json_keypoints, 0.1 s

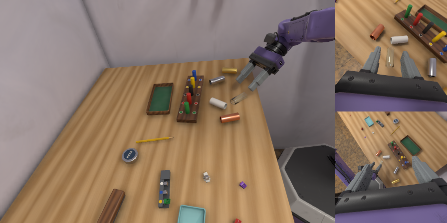R 513 -253 415, 40 55 -73, 79 -61 -2, 94. L 462 -76 75, 73 34 -59, 43 -90 1, 48. Camera 681 490 512, 9 -73 -67, -99 3 -17
{"right": {"points": [465.0, -319.2, 503.2, 468.2, -218.3, 416.8, 558.4, -288.1, 414.0]}, "left": {"points": [374.4, -117.3, 145.8, 477.1, -106.7, 75.7, 447.6, -45.3, 74.9]}}

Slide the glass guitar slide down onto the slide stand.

{"right": {"points": [464.9, -318.5, 503.5, 468.1, -217.6, 417.1, 558.3, -287.4, 414.3]}, "left": {"points": [372.5, -132.7, 140.7, 474.2, -116.2, 70.2, 441.6, -56.4, 70.1]}}
